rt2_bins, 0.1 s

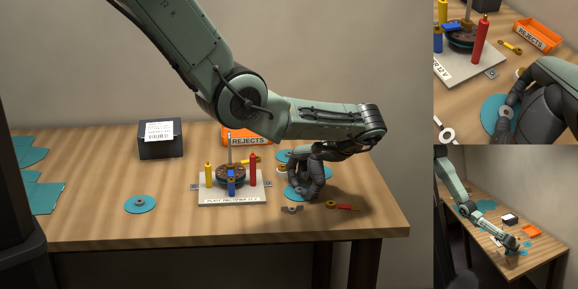R 555 89 850, -23 4 -97, 17 99 0, 10, tips 24 36 128, 24 75 130, 8 54 76, -14 52 68. Base. Camera -135 -673 1528, 46 76 -47, 84 -54 -5

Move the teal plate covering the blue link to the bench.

0 128 128 128 128 128 128 213 127 127 128 128 129 128 128 127 132 128 127 131 128 128 128
